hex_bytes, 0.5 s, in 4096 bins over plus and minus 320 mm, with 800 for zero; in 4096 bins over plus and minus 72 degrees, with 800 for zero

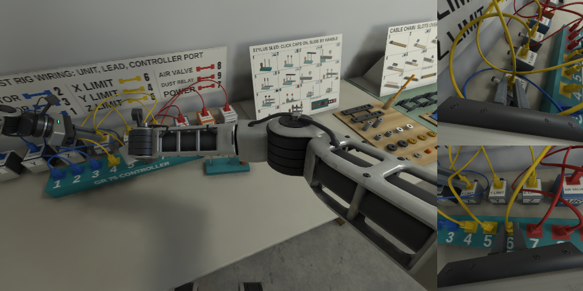R -234 427 365, -38 75 55, 82 0 57, 13. L -426 431 438, 60 69 42, 57 1 -82, 13. Base. Head 0 48. Camera 494, 0 74 67, 100 0 0

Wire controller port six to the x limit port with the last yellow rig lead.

7FE8028107FE8177FEFFF7FA7FC804800800800FFF800800800800800
